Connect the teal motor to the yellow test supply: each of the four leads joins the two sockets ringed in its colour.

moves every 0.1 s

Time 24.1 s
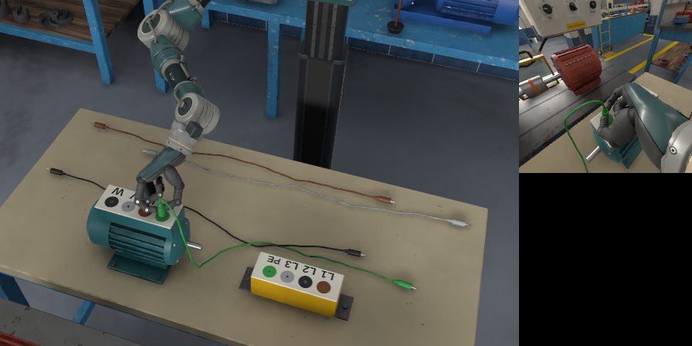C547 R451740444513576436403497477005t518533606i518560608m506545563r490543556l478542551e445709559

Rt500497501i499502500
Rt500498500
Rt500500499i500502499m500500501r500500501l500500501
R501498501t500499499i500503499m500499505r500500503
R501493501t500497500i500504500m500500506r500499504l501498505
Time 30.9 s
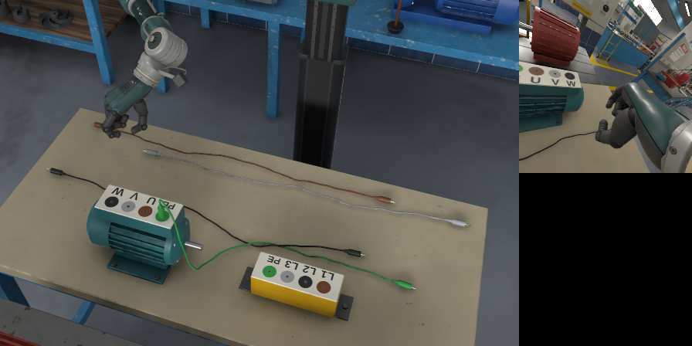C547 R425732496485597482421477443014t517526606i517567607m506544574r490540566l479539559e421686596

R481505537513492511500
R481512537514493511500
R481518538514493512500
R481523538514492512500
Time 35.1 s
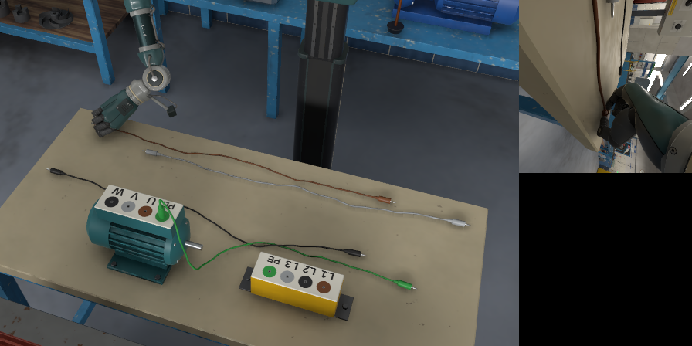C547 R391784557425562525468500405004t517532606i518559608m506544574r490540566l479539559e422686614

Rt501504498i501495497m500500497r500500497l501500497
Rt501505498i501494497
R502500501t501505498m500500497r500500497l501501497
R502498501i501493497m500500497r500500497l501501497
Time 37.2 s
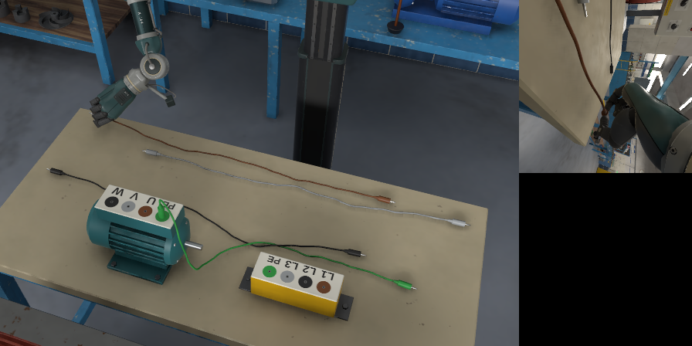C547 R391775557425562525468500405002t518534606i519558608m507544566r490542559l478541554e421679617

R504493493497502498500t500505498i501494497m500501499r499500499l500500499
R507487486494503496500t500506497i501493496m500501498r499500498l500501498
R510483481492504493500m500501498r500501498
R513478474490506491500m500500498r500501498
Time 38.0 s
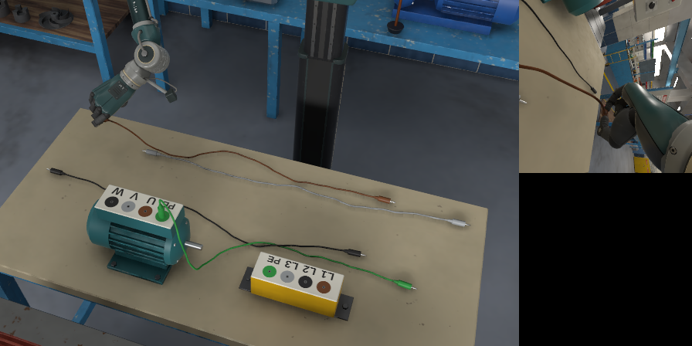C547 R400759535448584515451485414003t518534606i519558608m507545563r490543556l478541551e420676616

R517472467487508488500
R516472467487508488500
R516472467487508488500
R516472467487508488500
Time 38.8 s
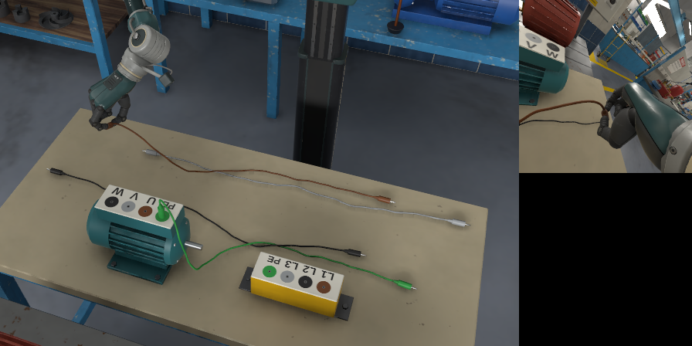C547 R414737505481597488426478437003t518534606i519558608m507545563r490543556l478541551e420680606

R516473467487508488500
R517476466487508488500
R519481465487508489500
R520487462487508489500
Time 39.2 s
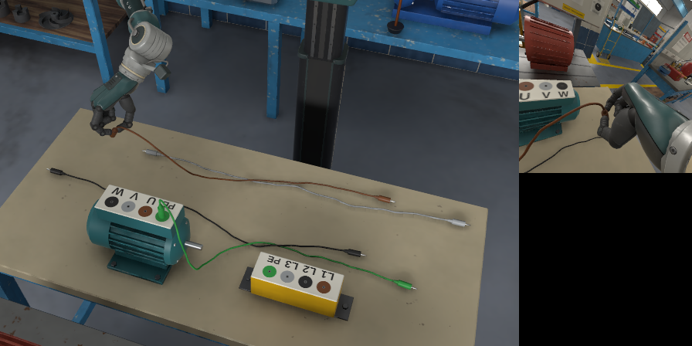C547 R422728490495596471415481451003t517534606i519558608m507545563r490543556l478541551e421684597

R521492459486508488500
R522497458486508488500
R523500457487508489500t501507497i501492496e513519466
R523502456487508489500t501506497e516518465
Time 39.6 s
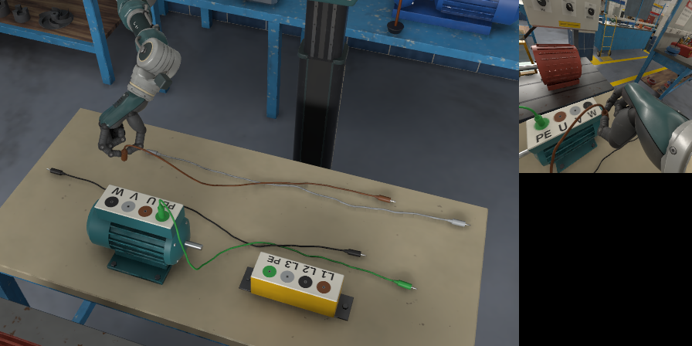C547 R431727470507588453407489464003t518534606i519558608m507545563r490543556l478541551e425692583

R523502456487507489500
R522503460488507490500t500507497
R519504465490506491500t500508496i501491495
R515504472492505493500t500507497i501492496m500501499
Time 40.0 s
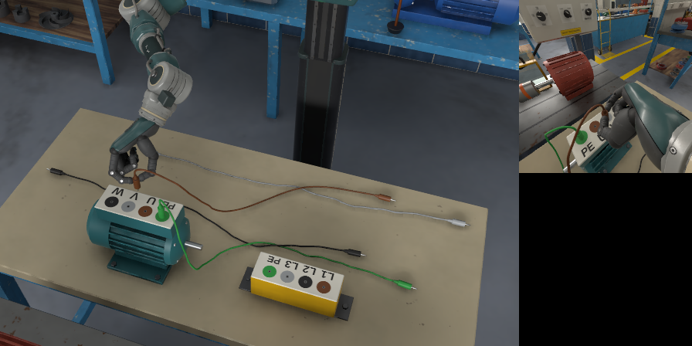C547 R439729453515578439403498474003t517534606i518558608m507545563r490543556l478541551e433700569

R511504480494503496500
R507503489t501506497
R503502496
R501501499500500500500
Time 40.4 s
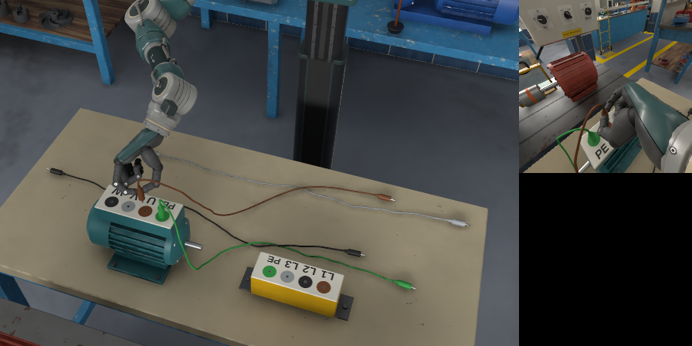C547 R441730448515575436403499476003t518533606i518558608m507546562r490543556l478541551e437703565

Rt500506497
hold
R502499501
hold
hold
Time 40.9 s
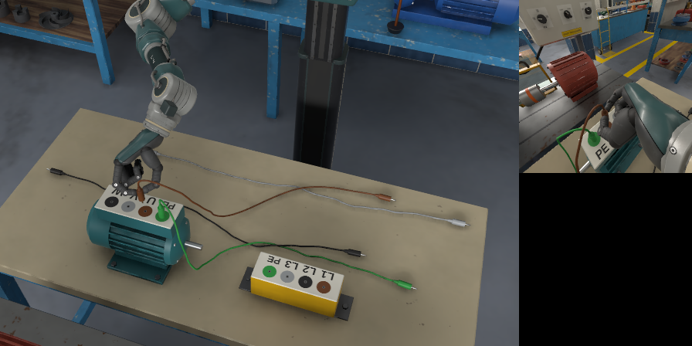C547 R441730448515575436403499476003t517533607i518558608m507546562r490543556l478541551e437703564

R502501501
R502504501499500500500
R503508501
R503511501498500500500
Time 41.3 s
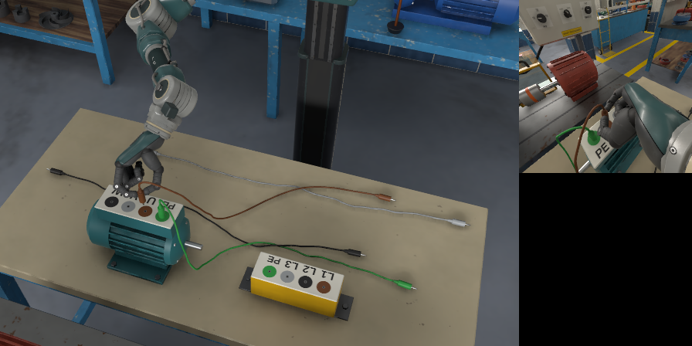C547 R441732448515575435403499476003t517533607i518558608m507546562r490543556l478541551e438704565

R502512501e501503501
R502511501
R501507500
R502505501
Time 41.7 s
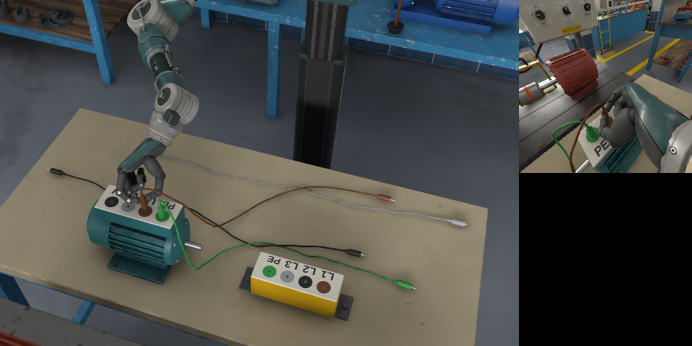C547 R441737448515574434403499476003t517533607i518558608m507546562r490543556l478541551e438705565

R501502501
hold
hold
hold
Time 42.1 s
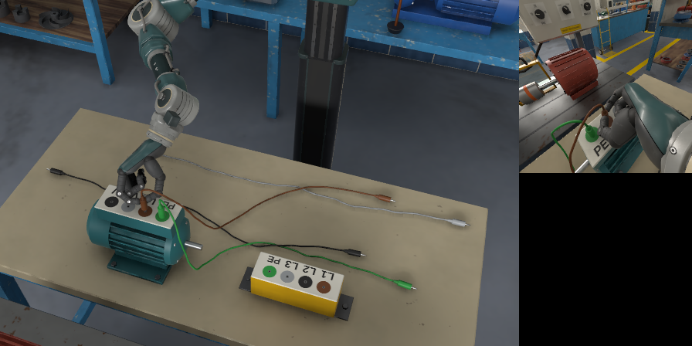C547 R441737448515574434403499476003t517533606i518558608m507546562r490543556l478541551e438706565

hold
hold
hold
Rt501508496i502492495
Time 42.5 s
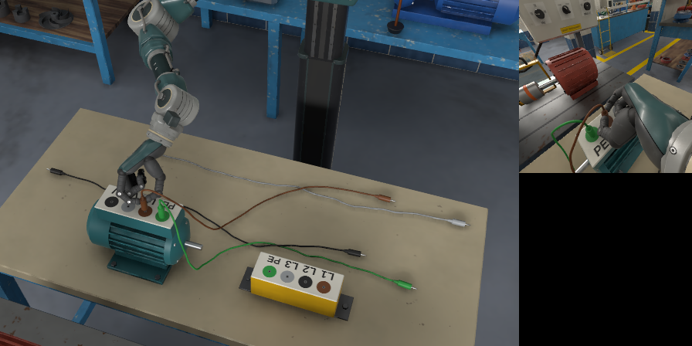C547 R441737448515574434403499476003t517533606i518557608m507546562r490543556l478541551e438706565

R502501501t501512494i503488493m500499501
R502502501t501515492i503485491
R501503501t500513494i499488492
R499504500t502515492i497487491
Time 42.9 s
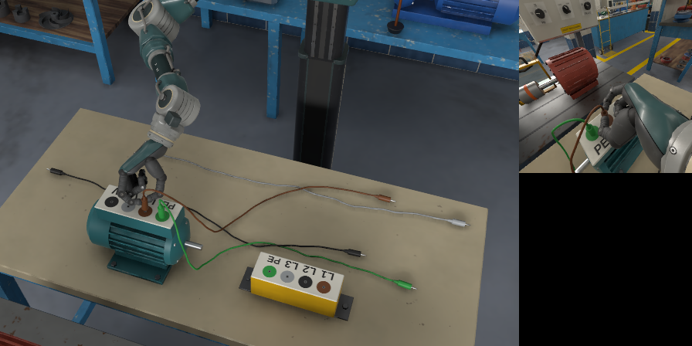C547 R442738448515574434403499476002t517534606i522557608m507545563r490543556l478541551e439706565

R500506501t503518490i500484488m500500499
R500507501t504520488i500482487
R501504501t504522486i503479485
R502500501t503525483i505478483
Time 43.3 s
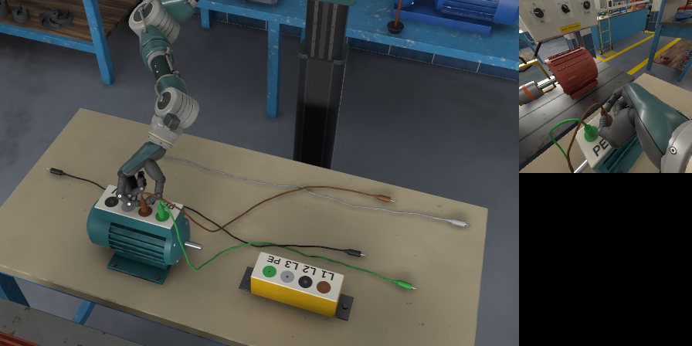C547 R441739448515574434403499476002t518533607i518557608m507545562r490543556l478541551e439706566

R502498500t501515492i503487492
R502497500t499501499i500499499
Rt500499500i500501500
Rt500498500i500502500
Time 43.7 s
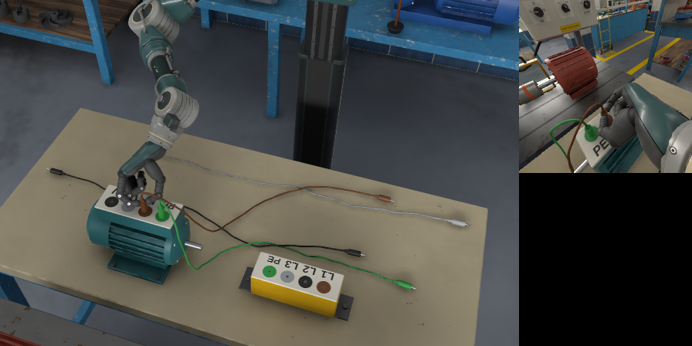C547 R441739448515574434403499476003t518533607i518558608m507545562r490543556l478541551e439706565

Rt500497500i500502500
Rt500497500i500502499
Ri499503500m500500501
Rt500500499m500499505r500500503l500500503
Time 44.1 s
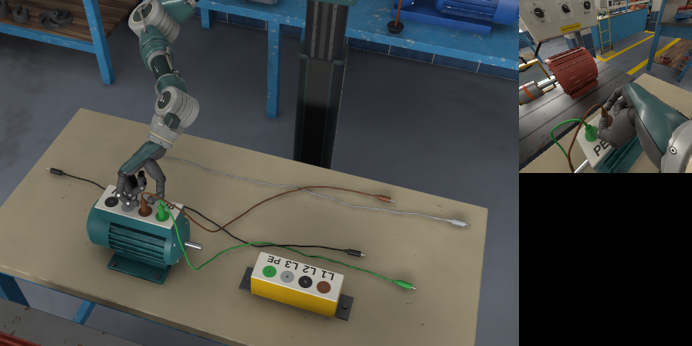C547 R441739448515574434403499476008t518530607i518561608m507545563r490543556l478541551e439706565

R501497501t499498499i499505500m500498507r500499504l500499503
R501492500m500498507r500498507l501498506
R502488500t500498500m500500506l501499503
R502488500i500501500m500501505r500500503l500500503
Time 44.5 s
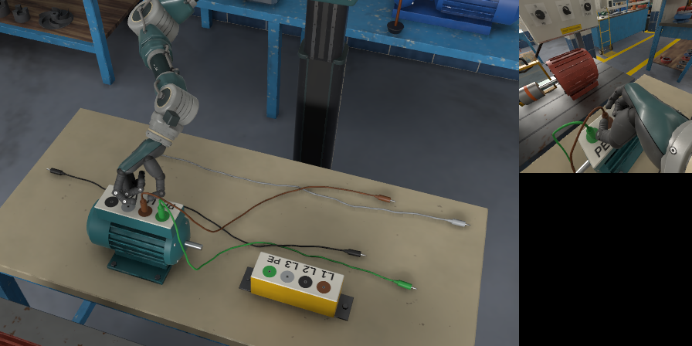C547 R441736447515574434403499476011t517528606i517566608m507542571r490541563l478540557e438706565

R501491500r500500502l500500502
Rr500500502
hold
Rt500502500i500498500r500499501l501499501
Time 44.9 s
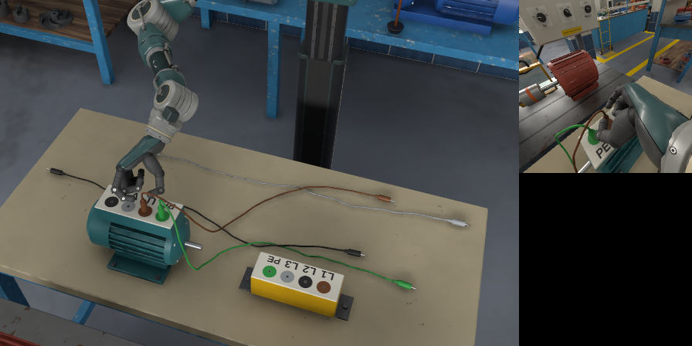C547 R441734447515574434403499476012t518528606i517566608m507543574r490541565l478540559e438705565

Rt500505500i501495500r500499501
hold
Ri501495500
Rt500502500i500496500
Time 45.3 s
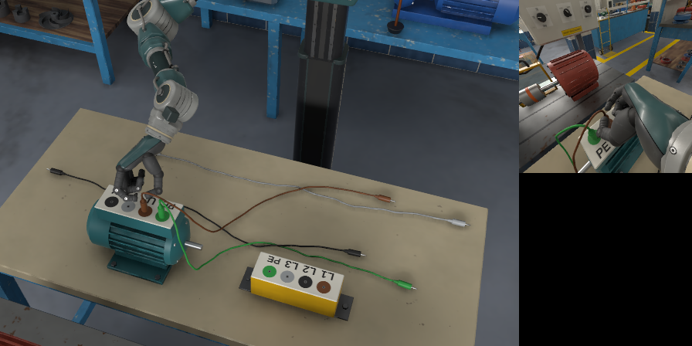C547 R441734447515574434403499476004t518532606i519560608m507543574r490540566l479539559e438705565

R502499501
Rt500502500
Rt500503500i500499500
Rt500502498i500496498m500500499r500500499
Rt500499500i500499500m499500500r500501500
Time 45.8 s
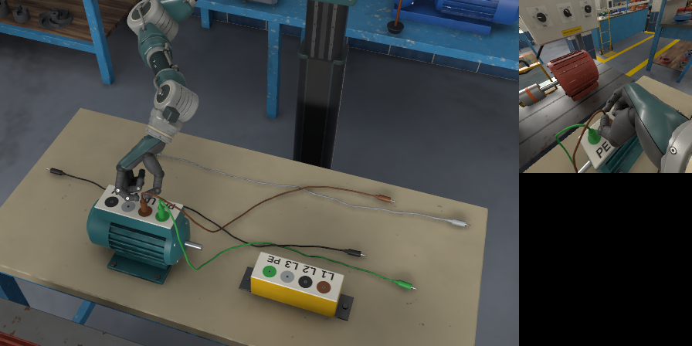C547 R441734447515574434403499476001t518535606i518558608m507543574r490540566l479539559e438705565

R501500501t500500499i500498499r500501500
R501503501t501505498i501495498m500500498r500500498l500501498
R501507501t500501501i500501501m500500501r500499500l500501500
R502508501m500500501l500500501
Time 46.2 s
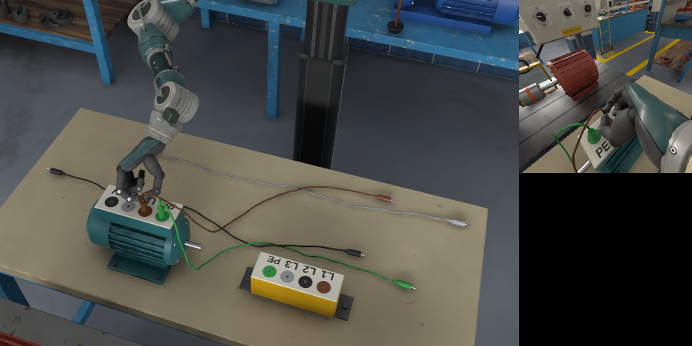C547 R441735447515574434403499476000t518536605i519555607m506543573r490540565l479539558e439705565

R502509501i499503501e500501500
R501510501
R500513501i499502501
R501514501t498499502i499502502
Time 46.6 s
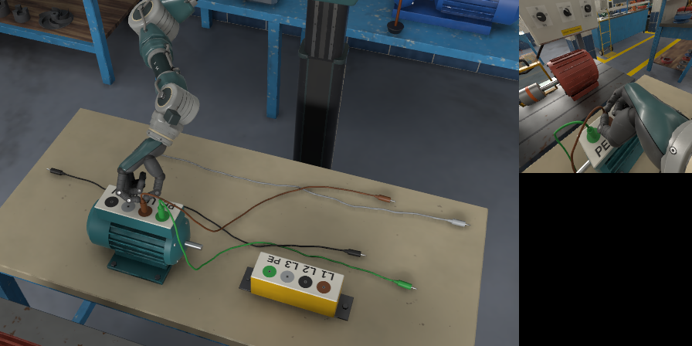C547 R441736447515573433403499476000t519537605i519557606m506543574r490540566l478539560e438706565

R501515501t497498502
R501514500t498501500i500499500m500500499l500500499
R501514500t499504499i501497499m500500497r500500497l501500497
R501515500t499506498i501495498
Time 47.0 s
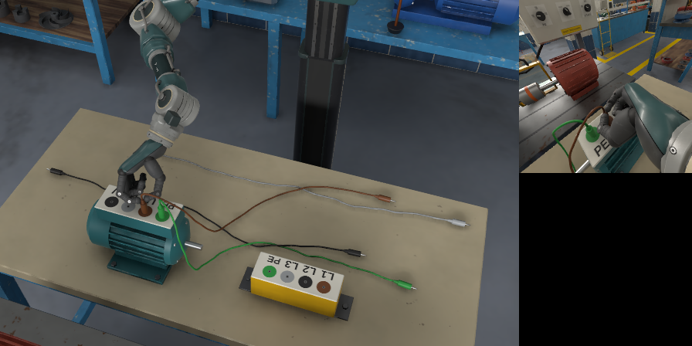C547 R441738448515573433403499476000t520537604i519557606m506543573r490540565l479539559e439706565

R501515500t499507497i501494498m500500497r500500497l501501497
R501512500t499508497i501493498m500500497r500500497l501501497
R501508500t499507498i501494498l500500498
R501504499t499503499i500498499m500500501r500500501l500499501
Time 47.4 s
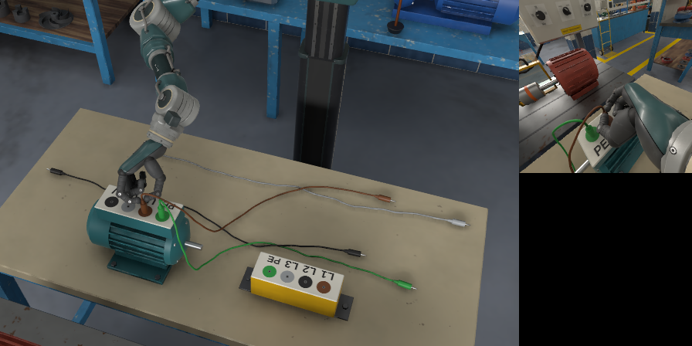C547 R441738448515573434403499476000t520537604i520557605m506543569r490540561l479540555e439706565

R501500499t500499500i500501500
R501499499
Rt500498501i500503500
Rt500497502i499503500
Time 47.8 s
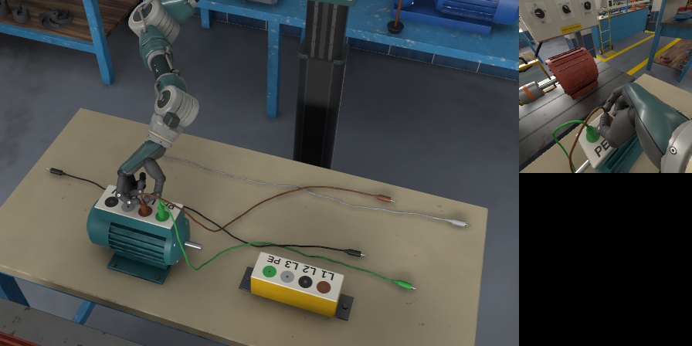C547 R441738447515574434403499476000t520536604i520558605m506543571r490540563l479539557e439706565

Rt500494501i499506501m500500501l500500501
Rt498492501i499505501m500500502r500500502
Rt497493502i499505502m500500502l500500502
Rt498497501m500500502
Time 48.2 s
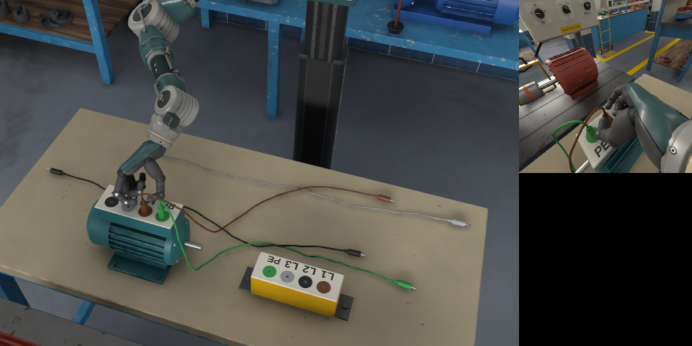C547 R441738447515574434403499476011t519528606i518564606m506543573r490539564l479539558e439706565

R501498503t499500501i499502501r500501501l500500502
R500497507m500500501r500501501
R499495512
R497494518t500499500i500502500
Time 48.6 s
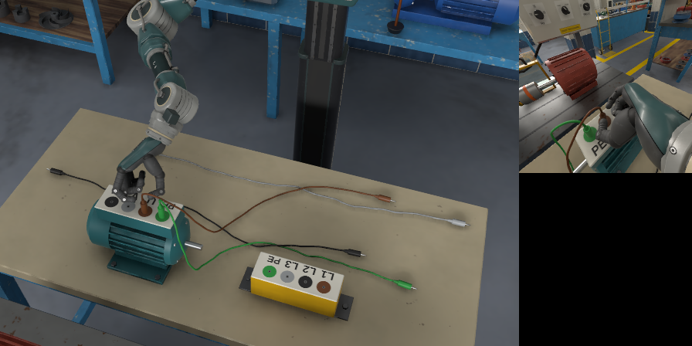C547 R441737450515574434403499476012t518528607i518566607m506543574r490540566l478539560e437706567

R496493523502499502500e487492517
R496492526504498504500e486489518
R496493527506496506500e486487517
R497495527509495508500
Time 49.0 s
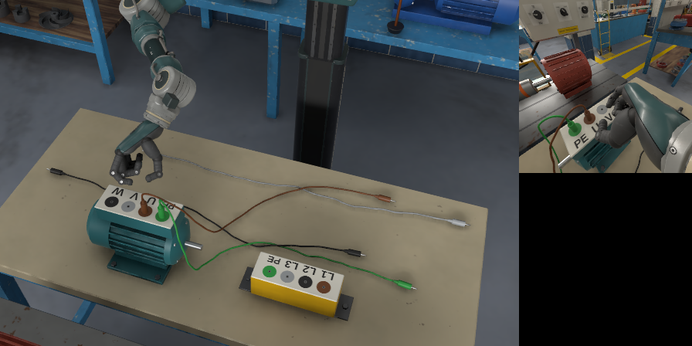C547 R439734460513578439404495473014t518527607i518568607m506543574r490540566l478539560e432702575

R498495526511493510500
R499495525512492511500
R499497525513492512500
R499497525513492512500
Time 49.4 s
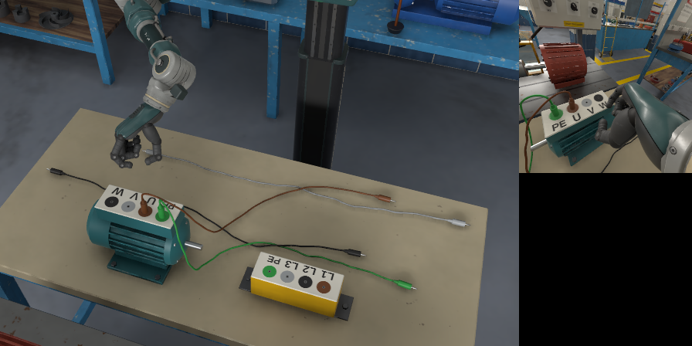C547 R437733472506589454409486462014t518527607i518568607m506543574r490540566l478539560e427696580

R499497525513492512500
R500497525513492512500
R500497525513492512500
R500497525513492512500
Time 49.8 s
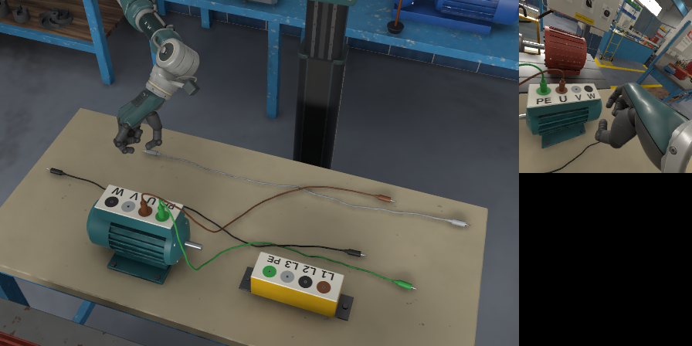C547 R436732483494596472417479448014t518527607i518568607m506543574r490540566l478539560e425692585

R499498525513492512500
R499501525513492512500
R500506525513492512500
R500511525513492513500e497493507
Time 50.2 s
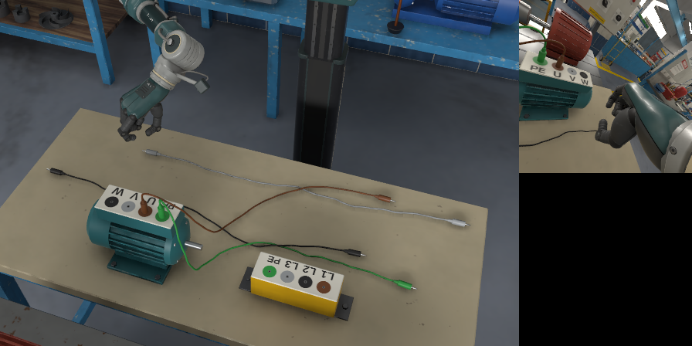C547 R435733494479597488428477434014t518527607i518568607m506543574r490540566l478539560e423689588

R500518524513492513500
R499523524513493512500
R500526525513492512500
R500527525513492512500
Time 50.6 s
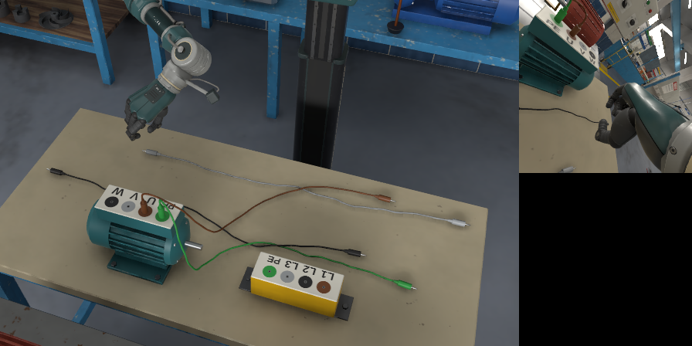C547 R433742505462592503441479422014t518527607i518568607m506543574r490540566l478539560e422689591

R500528525513492512500
R500529525513492512500
R500528525513492512500
R500528526513492512500
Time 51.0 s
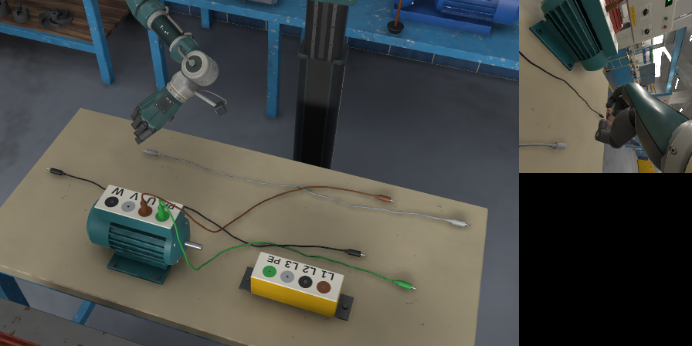C547 R432754516445582515454485412014t518527607i518568607m506543574r490540566l478539560e423692593

R500529526513492512500
R499529525512493512500
R499528522511494511500e503508499
R500528519510494509500
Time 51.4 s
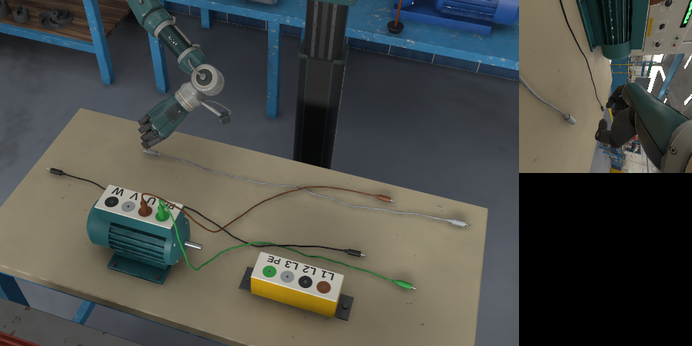C547 R431766526430568522466495406014t518527607i518568607m506543574r490540566l478539560e424696594

R500525513507495507500
R501522510504497504500
R501515505502499502500
R501509502
